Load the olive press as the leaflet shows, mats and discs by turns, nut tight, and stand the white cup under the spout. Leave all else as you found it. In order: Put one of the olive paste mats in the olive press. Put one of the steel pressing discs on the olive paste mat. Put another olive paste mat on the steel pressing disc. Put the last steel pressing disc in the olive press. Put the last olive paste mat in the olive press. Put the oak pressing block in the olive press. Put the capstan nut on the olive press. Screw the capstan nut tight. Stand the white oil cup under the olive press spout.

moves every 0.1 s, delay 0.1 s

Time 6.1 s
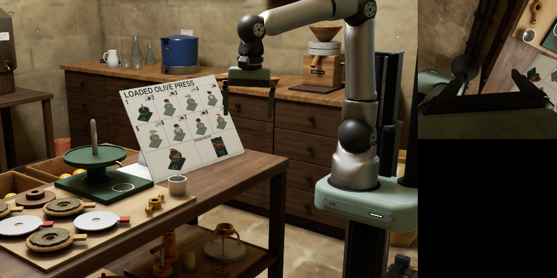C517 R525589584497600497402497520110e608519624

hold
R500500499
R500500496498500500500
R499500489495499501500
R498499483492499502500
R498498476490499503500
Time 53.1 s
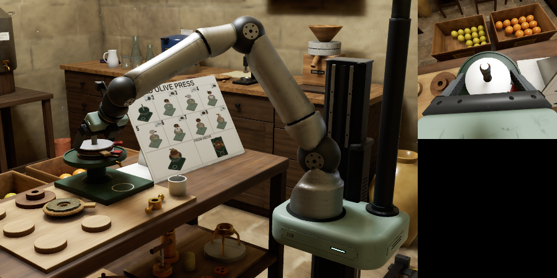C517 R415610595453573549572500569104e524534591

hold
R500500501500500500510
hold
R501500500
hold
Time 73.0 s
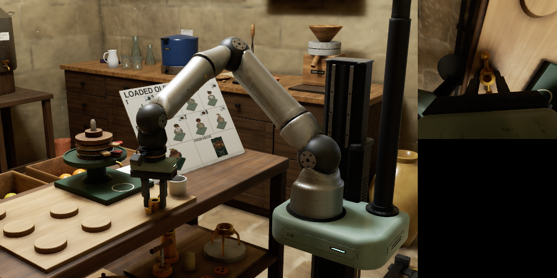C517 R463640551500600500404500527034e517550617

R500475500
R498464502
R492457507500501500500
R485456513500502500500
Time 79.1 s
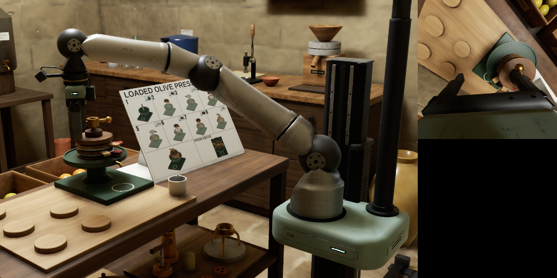C517 R412596574501600500484500599110e497560594

R507501537500481501500
R523500539500482500500
R534500530500482500500
R542500518500482500500
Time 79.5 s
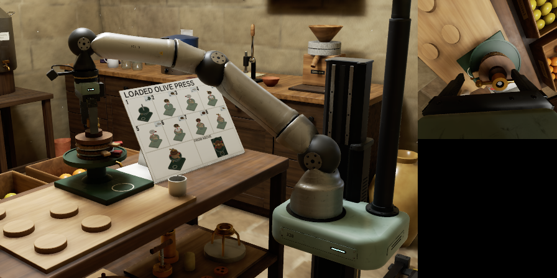C517 R418597588500600500457500590110e502558605

R544500504500483500500
R540500490500483499500
R529500479500483499500
R515500471500483500500
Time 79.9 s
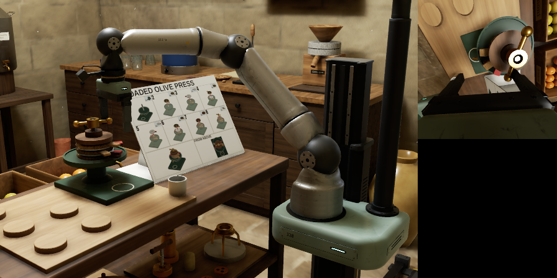C517 R435597588500600500434500575110e519548617

R501501472500483500500
R487501478500483499500
R478500486499482499500
R469501501500482500500
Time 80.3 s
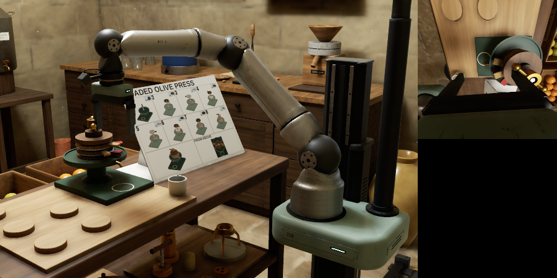C517 R433597577500600501417500555110e517548614

R470501515500482500500
R474501526499481500500
R486501540500482500500
R499501546500482500500
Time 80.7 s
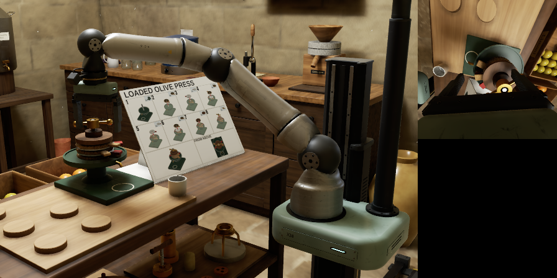C517 R422597586500600500405500530109e507557612

R512501542500484500500
R524501535500487500500e527495533
R533500520501492501500
R536500506501498500500
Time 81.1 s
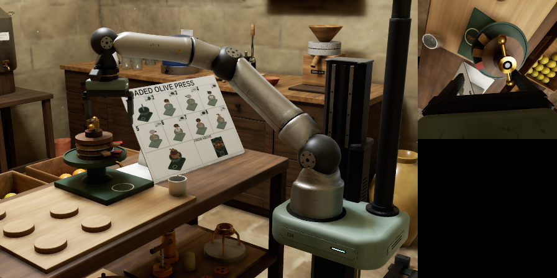C517 R429597602500600499400500507110e513557623

R533500487
R524500473
R511500467
R498500464
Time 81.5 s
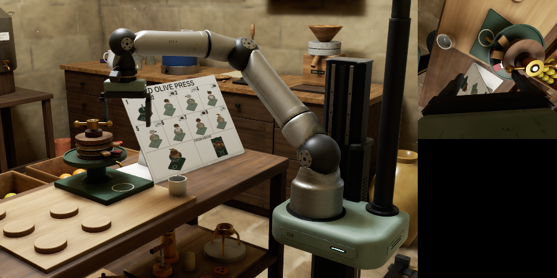C517 R441598595500600500400499507110e525551628

R484501469
R472501477
R467501489
R466501501
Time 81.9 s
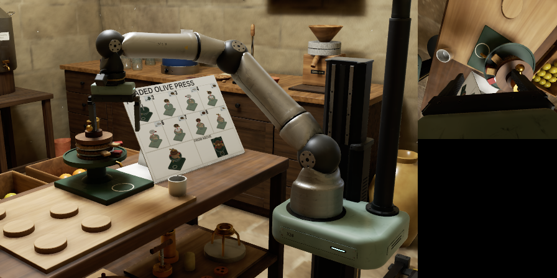C517 R432598585500600501400500509109e516552620

R470501516
R479501531
R494501535
R507501535
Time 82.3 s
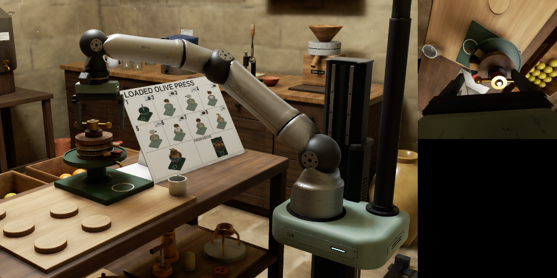C517 R422598593501600500400501507110e507559615

R521501529
R531500519
R535500505
R534500489e528486513
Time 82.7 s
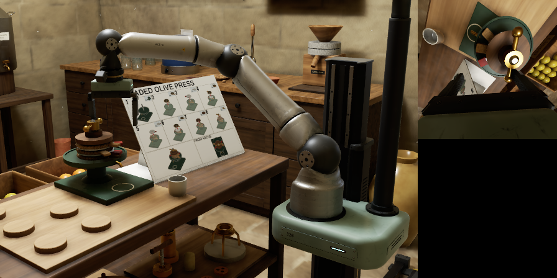C517 R432598603500600500400500507110e517556625

R526500476e518490504
R515500467
R501500464
R488500467
